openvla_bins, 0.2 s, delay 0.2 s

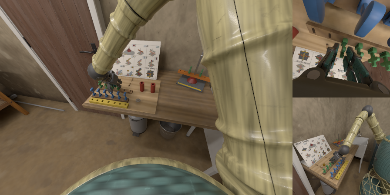R -205 -98 695, 12 12 99, -98 -12 13, 24. Base. Camera 477, 0 -72 -69

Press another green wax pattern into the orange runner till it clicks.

128 128 128 128 128 128 6 128 128 128
